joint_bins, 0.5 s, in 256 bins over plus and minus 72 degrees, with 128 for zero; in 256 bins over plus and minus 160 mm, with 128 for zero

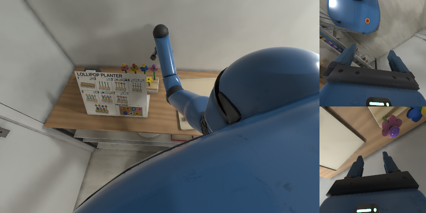R joints 20 39 85 -13 -112 39, 616 -459 226, 12 -27 -96, 91 42 0, 56. L joints -1 -52 143 0 -92 0, 137 215 44, 0 0 -100, 0 100 0, 94. Torso joints 685. Base. Camera 85 -38 794, 41 -29 -87, -58 -82 0

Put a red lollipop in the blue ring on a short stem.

154 107 158 131 128 105 153 128 128 128 128 128 128 255 128 128 128 128
